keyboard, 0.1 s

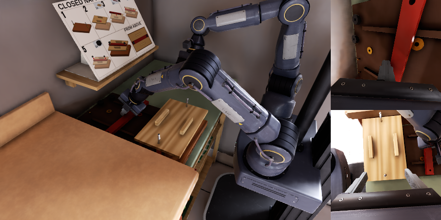R 95 465 789, -20 90 -38, -89 0 46, 95. L -186 634 798, -52 82 26, 72 58 -38, 0. Base. Camera 680, 1 61 79, 100 -1 0

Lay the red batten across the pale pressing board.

L> d5 s2 k1 l2
